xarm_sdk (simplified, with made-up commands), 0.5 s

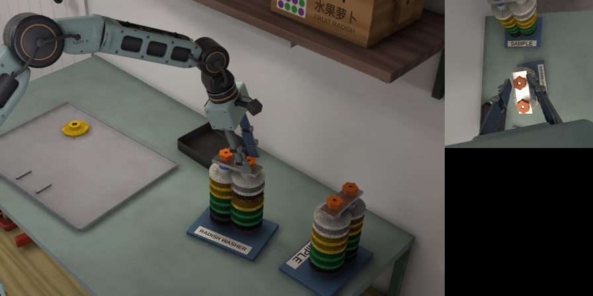R 689 -166 240, 25 -19 -95, -92 -36 -17, 42. Base. Camera -165 -939 1116, 57 57 -59, 71 -70 0
arm.set_servo_cartesian([689.4, -166.0, 240.5, -170.0, -15.5, -71.4])
arm.set_gripper_position(257)
base.move(0.0, 0.0, 0.0)

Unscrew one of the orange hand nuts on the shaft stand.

arm.set_servo_cartesian([689.4, -164.2, 239.7, -167.9, -14.4, -95.5])
arm.set_gripper_position(183)
base.move(0.0, -0.1, 0.0)
